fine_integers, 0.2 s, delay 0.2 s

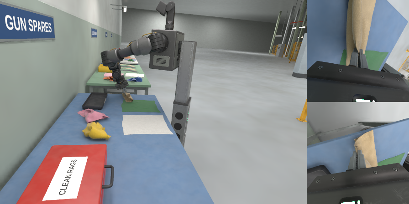R 511 -158 870, -29 -3 -96, -85 -46 27, 2. L 409 -55 857, -33 -30 -89, -79 -43 44, 4. Base. Camera -291 1475 1351, 26 -91 -32, -95 -30 7
51148,-15794,86987,25150,-15313,-3499,246,40932,-5490,85672,23311,-13470,-1959,374,0,0,0

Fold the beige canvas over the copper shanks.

51885,-15271,83363,24941,-15206,-3597,0,41495,-5143,84498,23032,-13295,-2200,0,-3,0,-3
